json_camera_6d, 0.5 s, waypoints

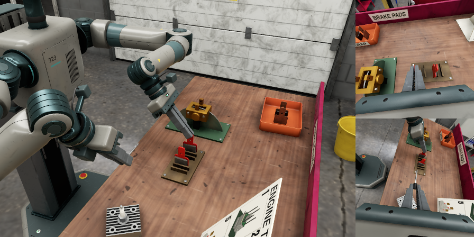R -134 103 758, 37 43 82, 90 5 -43, 11. L 37 51 1015, 58 77 27, -33 52 -78, 3. Base. Camera 695, 0 -83 -56
{"right": {"position": [-0.134, 0.103, 0.758], "rotation": [0.224, -0.901, 0.373, 0.901, 0.045, -0.431], "gripper": 0.011}, "left": {"position": [0.037, 0.051, 1.015], "rotation": [0.744, -0.363, -0.561, -0.334, 0.525, -0.783], "gripper": 0.003}, "base": [0.000, 0.000, 0.000]}

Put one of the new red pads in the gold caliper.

{"right": {"position": [-0.134, 0.103, 0.758], "rotation": [0.224, -0.900, 0.373, 0.901, 0.045, -0.431], "gripper": 0.000}, "left": {"position": [0.037, 0.027, 1.000], "rotation": [0.745, -0.363, -0.560, -0.334, 0.524, -0.784], "gripper": 0.000}, "base": [0.000, 0.000, 0.000]}
